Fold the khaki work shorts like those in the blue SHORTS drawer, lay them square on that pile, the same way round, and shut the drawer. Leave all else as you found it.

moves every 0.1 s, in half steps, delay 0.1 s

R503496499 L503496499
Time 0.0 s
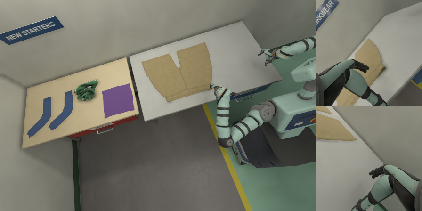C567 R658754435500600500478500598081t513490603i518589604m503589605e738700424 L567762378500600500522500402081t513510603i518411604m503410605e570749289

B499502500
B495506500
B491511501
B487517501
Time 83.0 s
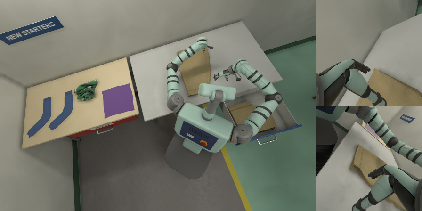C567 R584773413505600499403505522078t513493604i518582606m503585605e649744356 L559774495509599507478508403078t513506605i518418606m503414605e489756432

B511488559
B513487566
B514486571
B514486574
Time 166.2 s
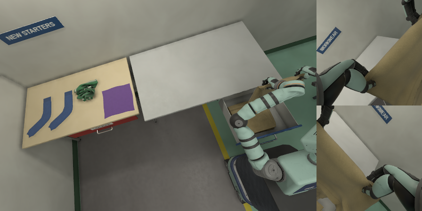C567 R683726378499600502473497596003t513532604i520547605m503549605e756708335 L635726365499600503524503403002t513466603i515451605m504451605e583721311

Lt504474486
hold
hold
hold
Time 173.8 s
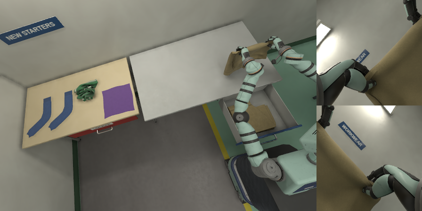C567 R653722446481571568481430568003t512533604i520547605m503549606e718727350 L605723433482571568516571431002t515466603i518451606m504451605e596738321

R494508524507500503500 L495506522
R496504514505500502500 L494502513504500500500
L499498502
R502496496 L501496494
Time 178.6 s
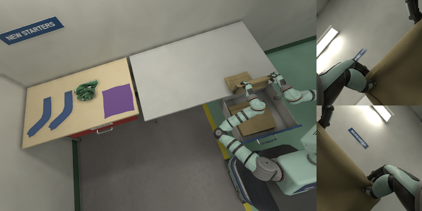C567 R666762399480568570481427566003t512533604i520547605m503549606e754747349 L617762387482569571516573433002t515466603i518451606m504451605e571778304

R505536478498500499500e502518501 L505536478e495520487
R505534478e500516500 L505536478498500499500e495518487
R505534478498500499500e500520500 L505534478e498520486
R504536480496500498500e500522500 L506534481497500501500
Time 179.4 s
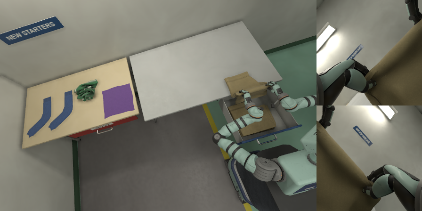C567 R668778391481571567480430569003t512533604i520547605m503549606e755754349 L619778379483571568517570431002t515466603i518451606m504451605e569787298

R502520490 L502520490496500500500
R501514492498500499500 L501514492
R502504495
R502498496
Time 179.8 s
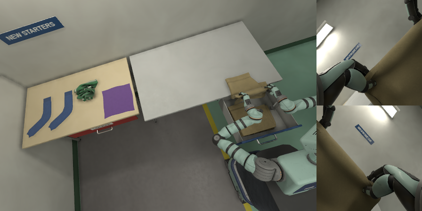C567 R668783390481573566480432570003t512533604i520547605m503549606e756757349 L620783377483573566517568429002t515466603i518451606m504451605e569790296

hold
L501498498
hold
hold
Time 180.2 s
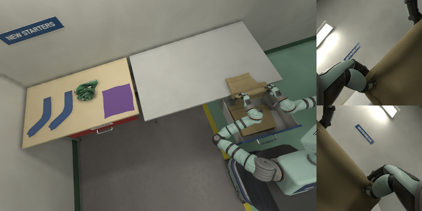C567 R668783390481573566480432570003t512533604i520547605m503549606e755757349 L620783377483573566517568429002t515466603i518451606m504451605e569790296

R500496500
R499496502 L500496500
R499496502
hold
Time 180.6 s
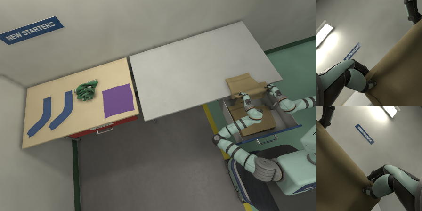C567 R668783390481573566480432570003t512533604i520547605m503549606e755757349 L620783378483573566517568429002t515466603i518451606m504451605e569790296

hold
hold
hold
hold
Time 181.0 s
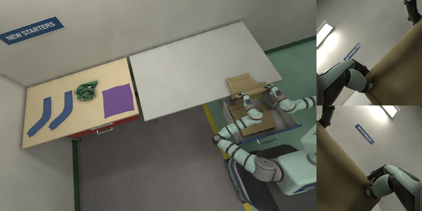C567 R668783390481573566480432570003t512533604i520547605m503549606e755757349 L620783378483573566517568429002t515466603i518451606m504451605e569790296

hold
hold
hold
hold
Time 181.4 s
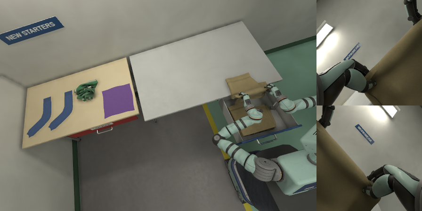C567 R668783390481573566480432570003t512533604i520547605m503549606e755757349 L620783378483573566517568429002t515466603i518451606m504451605e569790296

hold
hold
R499502497 L501502498
R499508497 L501510498
R500516496 L500518496
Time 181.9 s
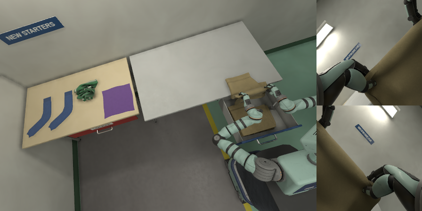C567 R668784390481573566480432570003t512533604i520547605m503549606e755758349 L620784378483573566517568429002t515466603i518451606m504451605e569790296

R501524494 L501524494
R501526492 L500528489500498500500
R501526487499498502500e498512499 L502526486e499510488
R503524479497498501500 L503522477498498499500
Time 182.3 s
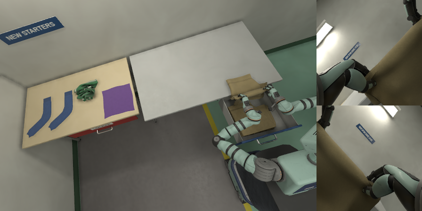C567 R668790389481573566480432570003t512533604i520547605m503549606e755762349 L620790376483573566518568429002t515466603i518451606m504451605e569793293

R503518473496498498500 L505518469496498498500
R505512469496498498500 L506510466496498498500
R508506466495498498500 L506504466494498499500
R507502464493498497500 L507502464492498499500
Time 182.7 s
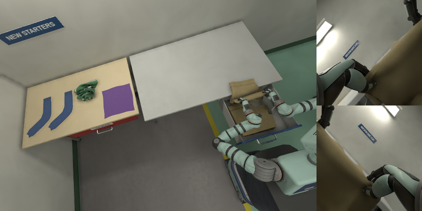C567 R669794383480575563478434572003t512533604i520547605m503549606e756764348 L621794370483575564519566428002t515466604i518451606m504451605e570798289

R507500464493498497500e504498500 L508500462493498497500e509516491
R507502464490498498500e503496499 L510502463492498499500e510514493
R508504466488500497500e503498499 L509504465490498498500
R507504470485500495500 L508504468486498496500
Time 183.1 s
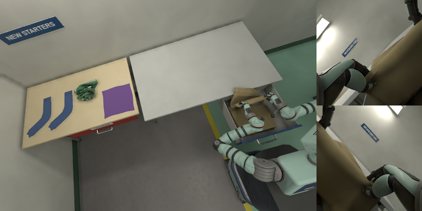C567 R670796376481580557476440576003t512533604i520547605m503549606e757764347 L623796362483579559521561424002t515466604i518451606m504451605e573802287

R506506472483500495500 L507506470483500495500
R507508475485500494500 L507508475483500495500
R505508478485500494500 L508510477484500497500
R503508484485500495500 L505508483484500497500
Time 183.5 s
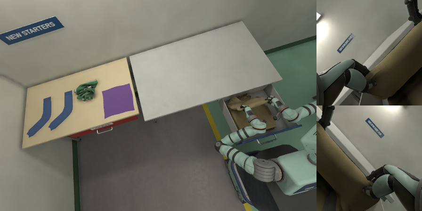C567 R672798370484586549474449582003t513532604i520547605m503549606e757764347 L624798356486586550524551418002t515466604i518452606m504451605e576806286

R502508486486500496500 L502508486486500496500m500511495
R502506490491500496500 L502506490490500498500
R501502494495500498500 L501502494495500498500
L500500496496500498500
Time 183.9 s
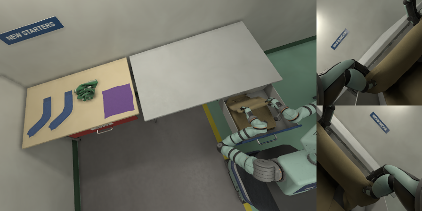C567 R673801367487591540472458586003t513532604i520547605m503549605e757764347 L625801353489591540524542412002t515466604i518452606m503452605e580810284

hold
R501496498 L501496498
hold
Le488488508
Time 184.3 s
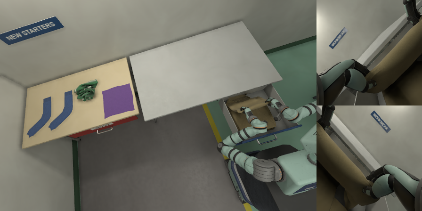C567 R673801367487591539472459587003t513532604i520547605m503549605e757764347 L625801353489591539525541412002t515466604i518452606m503452605e580810285

Le464460521
L501496498e443428534
Le438408540
Le447398540
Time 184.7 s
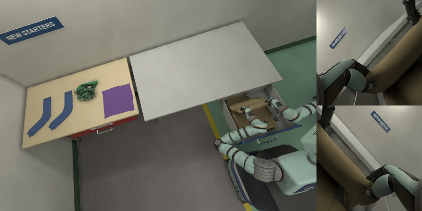C567 R673801367487591539472459587003t513532604i520547605m503549605e757764347 L625801353489591540524541412002t515466604i518452606m503452605e570797291

Le456394540
Le468390538
Le480390535
Le490402528
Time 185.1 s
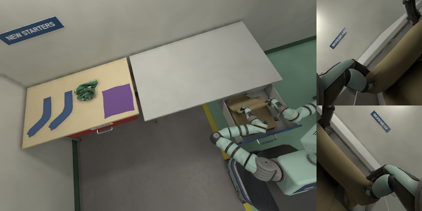C567 R673801367487591539472459587003t513532604i520547605m503549605e757764347 L625801353489591540525541412002t515466604i518452606m503452605e563773299

Le498442514
hold
hold
hold
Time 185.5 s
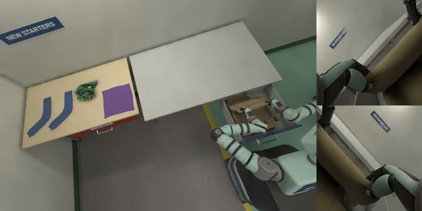C567 R673801367487591539472459587003t513532604i520547605m503549605e757764347 L625801353489591539525541412002t515466604i518452606m503452605e563766301

hold
R501496498 L501496498
R499496502 L499496502 B498500500
R498496505 L498496505 B496500500
R497494507 L499494508 B494500500
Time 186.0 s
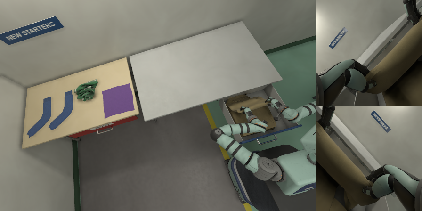C567 R672801368487591539472459587003t513532604i520547605m503549605e757764346 L625801353489591539525540412002t515466604i518452606m503452605e563766300

R497496512 L497494512 B492500500
R495496515 L495494515 B490500500
R496496520 L496496518 B489499500
R494496519 L496496520 B488499500
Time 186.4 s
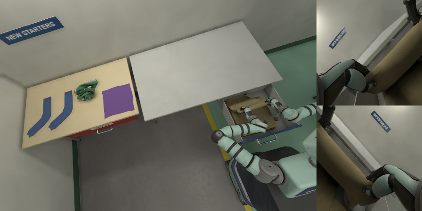C567 R673801367487591539472459587003t513532604i520547605m503549605e758763343 L625801353489591539525540412002t515466604i518452606m503452605e564765296

R494496524e494490504 L494496524 B487500500
R493494525500500500500 L491496525 B486500500
R493496525 L491496525 B485500500
R493496525 L493494525e504490506 B484500500
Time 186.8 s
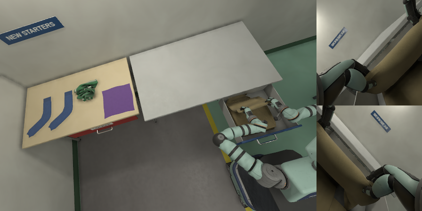C567 R673801368488591539472459587003t513532604i520547605m503549605e759761337 L625801353489591539525540412002t515466604i518452606m503452605e565764290

R492496527 L494494528e504488506 B484500500
R492496527 L492496527e505496504 B485500500
R492496527 L492496527e505498504 B485500500
R492496527 L493498525e504496506 B485500500
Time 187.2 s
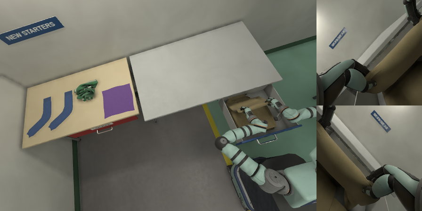C567 R673801368488591539472459587003t513532604i520547605m503549605e759761333 L625801353489591539525540412002t515466604i518452606m503452605e567762286

R494494524 L495494522 B486500500
R495496522 L495494522 B487500500
R496496520 L496496520 B489500500
R495496515 L495496517 B490500500
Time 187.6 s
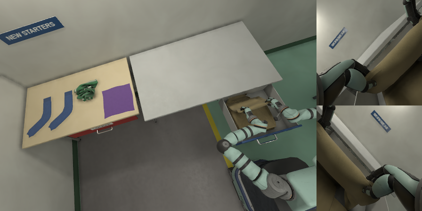C567 R673801367488591539472459587003t513532604i520547605m503549605e759761326 L625801353489591539525541412002t515466604i518452606m503452605e570761280

R496496514 L496496514 B491500500
R498496510 L498496510 B493500500
R498496505 L498496505 B495500500
R498496504 L498496504
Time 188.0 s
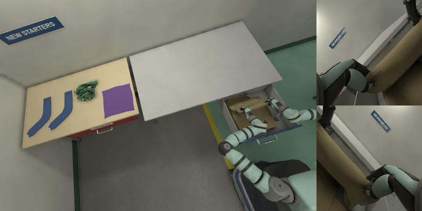C567 R673801367488591539472459587003t513532604i520547605m503549605e759761323 L625801353489591539525540412002t515466604i518452606m503452605e571761277

hold
hold
hold
hold
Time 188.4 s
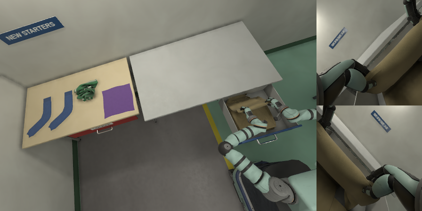C567 R672801368488591539472459587003t513532604i520547605m503549605e759761323 L625801353489591539525540412002t515466604i518452606m503452605e571761277

R511496455490500498500 L511496455490500498500
R522498416481500494500 L522498416481500494500
R522506411477500492500e510490498 L522506411476500494500e491494491
R520520421474500490500e504492500 L520518421475500493500e495494496
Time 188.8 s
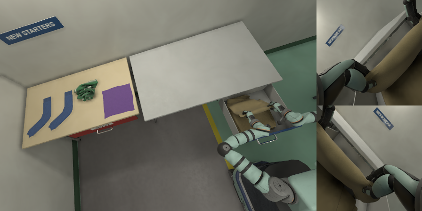C567 R676802354490595529471470591003t513532604i520547605m503549605e762759323 L629802339492596529526530408002t515466604i518452606m503452605e569761276

R516530435474500490500 L518530436475500493500
R513536447477500492500 L513536447476498494500
R511540457479500493500 L511538457478498495500
R509538465481500494500 L509538465480500496500t502472485
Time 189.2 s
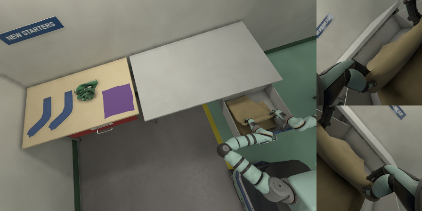C567 R679809342495599514470486594003t513532604i520546604m503548605e762760322 L632809328496599514527514405002t515466604i518452606m503452605e569762275

R508534473483500495500 L508534473483500495500
R505530478485500495500 L507530479486500496500
R503524484489500495500 L505524485488500497500
R502516490491500496500i497483492 L502516490490500498500
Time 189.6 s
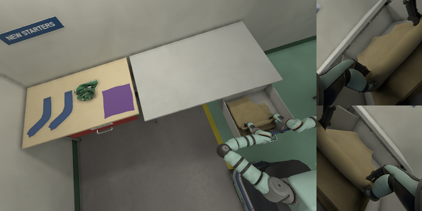C567 R680818336500600501469499595003t513532604i520546604m503548605e762764322 L633818322500600501527501404002t515466604i518452606m503452605e569766275

R502510495493500497500 L501508494492500499500
R502504496495500498500 L501504494495500498500
hold
R501498498 L501500498
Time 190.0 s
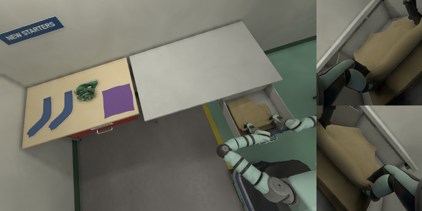C567 R681820336501600497469504595003t511532604i516546604m502548605e761764322 L633820321501600497527497404002t515466604i518452606m503452605e569766274

hold
hold
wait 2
R501496498494500499500t505527487i501484493m502491496 L501496498492500499500t502474486i498519491m501509495
R501492498485500495500t503513494i501495497m501499498 L501492498485500495500t500488494i499508496m501501498
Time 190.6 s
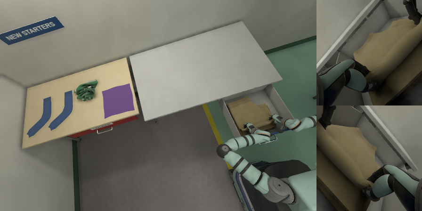C567 R681820336502600496469504595003t511532604i516546604m502548605e761764322 L633820321501600496527496404002t515466604i518452606m503452605e569766275

R503490499479500493500t502493500i502511501m501511500 L501490498478502495500t499509500i499492500m500489500
R502490496475500491500t503483500i502518501m500516500 L500490496475502493500t498519501i500484500m500487500
R501488492475502493500t502481501i502518501m500516501 L501488494475500493500t498520501i500484500m500484501
R502488490475502493500t501484500i502512500m500509500 L502488496475502493500t499517500i500488499m500490500
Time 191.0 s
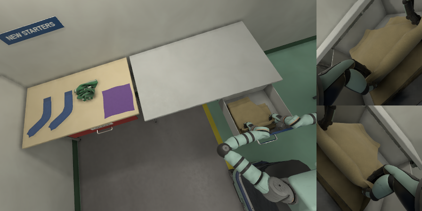C567 R681819335507598479470522593025t513522604i516559605m504560605e760760323 L634819320506598479526478406024t513478604i518441606m504442605e570762276

R501492494475502491500t500494500i501504500m500503500 L502494496475502493500t500506500i500496500m500496500
R501498494475502491500t499500500i500499500 L501498498475502493500t500501500
R501502492477502492500m500499500 L500502496476502494500t500498500i500501500
R504504491483502495500t500502500i500499500 L501504492483500495500
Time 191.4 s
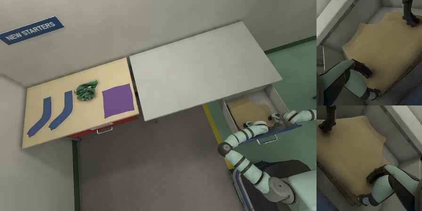C567 R682818333512591461474541587040t513513604i518565605m504566605e757758324 L634818320510591460523459412041t513488605i518434605m504435605e571761277

R504502486490500498500t500501500 L504502486491500496500i500501500
R504502480 L505500483
R505500478500502500500 L504500480
R506500481 L504500480500502500500
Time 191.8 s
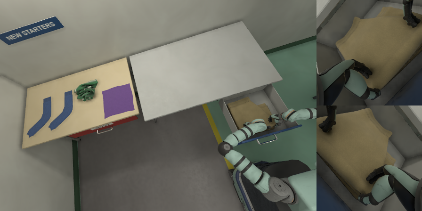C567 R682819330513588455475547585038t513514604i518565605m504565605e757758324 L635819317512588454522453415039t513486604i518435605m504435605e571762277

R505498483 L505500483i500501500
R505498483 L505500485
R503498488 L502498490m500501500
Li500501500
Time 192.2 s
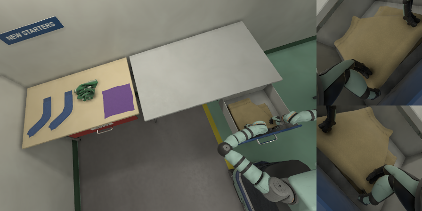C567 R683819326513588455475547585038t513514604i518565605m504565605e758758324 L636819313512588455521453414039t513486604i518435605m504435605e570762276

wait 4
R499498497m500499501
Ri500499500
hold
hold
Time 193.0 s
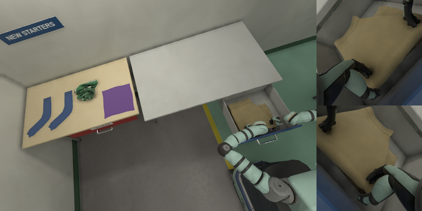C567 R683820326513588455476547585038t513514604i518564605m504564606e758758324 L636819313512588454521453414038t513486604i518436605m504436605e570762276

R502488496 L501486498
R501478498 L499472497502500501500
R498468499502502501500m499500499 L498458499504500502500
R496458498504500502500m500501499 L497446501505500502500
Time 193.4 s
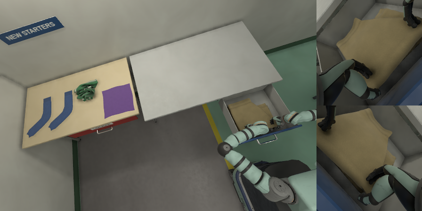C567 R683816326512589455476546585037t513514604i518564605m503564606e758756324 L635814313511589456521454414038t513486604i518436605m504436605e569758276

R496450500506500501500i500501500 L491434505512500503500m500499500
R492444503510500502500 L484428511517498505500
R488444503515500505500 L478430514521496507500
R485448504519500506500t500501500i500499500 L474432515524496506500t500501500i500498500m500498500
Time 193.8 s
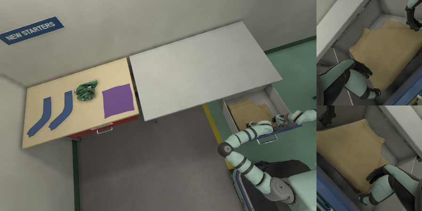C567 R681805327511592463475539589038t513514604i518565605m504565605e758748324 L632800316509594467524466409038t513486604i518436605m504435605e567748274

R485456504519500506500i500499500m500499500 L469438515524496506500
R486464502520498504500t500503500i500497500m500498500 L466444513521494507500t500503500i500497500m500498500
R487470501520498504500t500504500i500498500m500499500 L459446513521494507500t500506500i500494500m500495500
R487472499519500506500t501512498i500493499m500497499 L455448513521494507500t500503500i500498500m500498500
